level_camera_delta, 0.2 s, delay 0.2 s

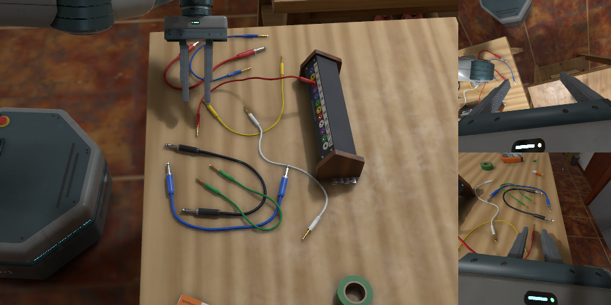R -84 904 747, -1 61 -79, -100 0 2, 34. L -45 652 1130, 0 100 0, 5 0 100, 128. Camera 1778, -1 83 56, 100 2 0

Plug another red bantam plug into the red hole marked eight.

R500502499500500500500 L500499499500500500500
